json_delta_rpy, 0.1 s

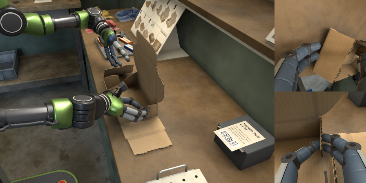R 531 -100 38, 88 -1 -47, -1 -100 1, 0, tips 0 -4 143, 12 10 146, -12 9 147. L 515 204 57, 21 -51 -83, 31 -78 55, 80, tips 0 89 138, 12 -8 147, -12 -8 147. Base. Camera 343 -656 554, 23 77 -60, 96 -29 0

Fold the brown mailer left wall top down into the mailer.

{"left": {"grip": 0.65}}
